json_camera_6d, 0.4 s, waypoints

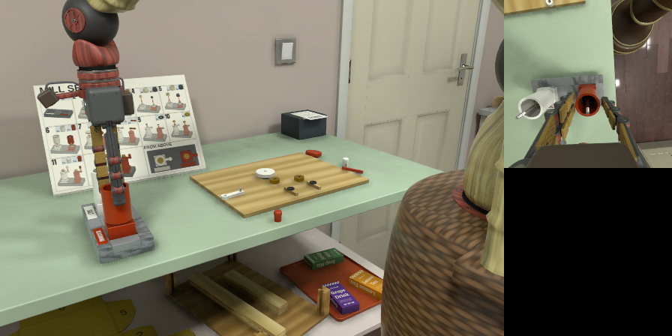R -241 34 747, 2 94 33, 45 29 -85, 58. Camera 1253, -2 -94 -33
{"arm": {"position": [-0.241, 0.034, 0.747], "rotation": [0.894, -0.169, 0.414, 0.447, 0.286, -0.848], "gripper": 0.058}}

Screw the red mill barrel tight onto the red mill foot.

{"arm": {"position": [-0.241, 0.034, 0.747], "rotation": [0.169, -0.331, 0.928, 0.985, 0.038, -0.166], "gripper": 0.058}}
